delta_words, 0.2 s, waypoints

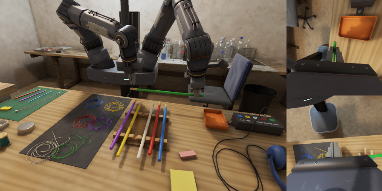R -45 269 702, 8 94 33, 97 0 -23, 1. L 231 281 592, 24 91 35, -18 39 -90, 9. Camera 368, 1 44 90, 100 -2 0

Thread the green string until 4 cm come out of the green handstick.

R right 10 near 20 ccw 2 open 4 L near 2 tipaway 0 close 3
